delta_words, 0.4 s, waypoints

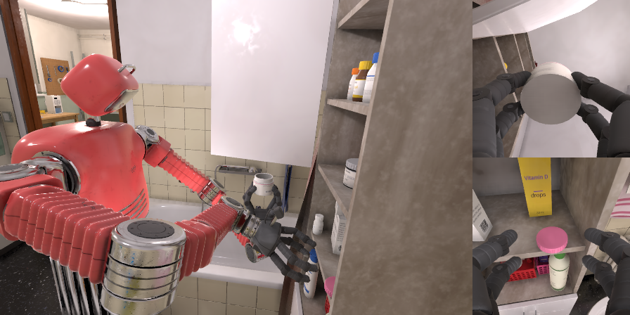R 198 414 504, 89 37 -25, -27 0 -96, 76, tips 19 -46 147, 18 46 147, -18 46 146, -18 -46 147. L 98 308 704, 0 -100 0, -100 0 -4, 41, tips 19 28 146, 18 -29 146, -18 -30 146, -18 29 146. Camera 487, 1 29 96, 100 -4 0

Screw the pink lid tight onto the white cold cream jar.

R right 36 down 20 near 9 tipaway 0 open 1t500499500i500500500m500499500r500500500 L right 0 close 15t499466485i501549473m501549473r501451473
